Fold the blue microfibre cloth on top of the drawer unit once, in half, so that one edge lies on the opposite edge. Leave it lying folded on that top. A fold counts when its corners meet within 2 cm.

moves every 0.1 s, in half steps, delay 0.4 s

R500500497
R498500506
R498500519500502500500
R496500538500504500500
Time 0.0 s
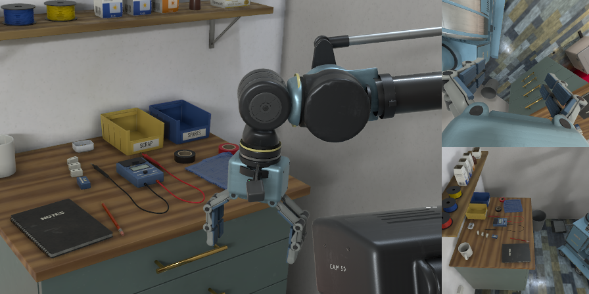C522 R518635469500600501406500535120

R496502555500504500500
R494504574500506500500
R493504591500508500500
R493504601503508500500
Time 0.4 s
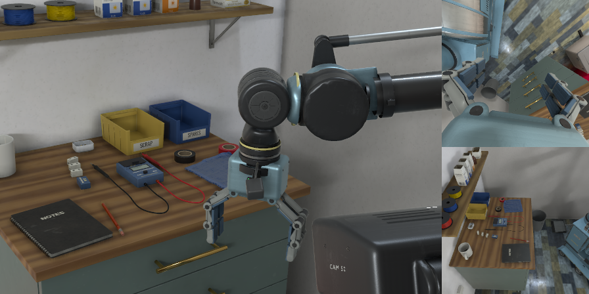C522 R517635472500600501407500536120

R492504605503508500500
R492506605503508500500
R492506605502510501500
R493504604502510501500
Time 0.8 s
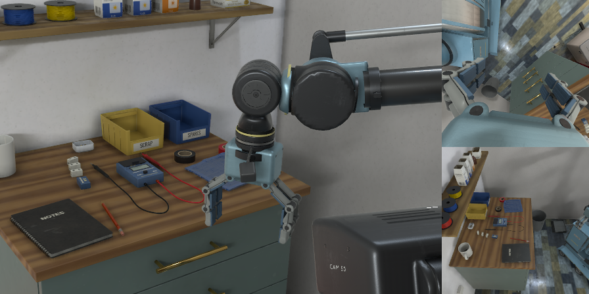C522 R516636491500600500409500540120

R492504605503508500500
R492504605503508500500
R492506605503508500500
R492504605503510500500
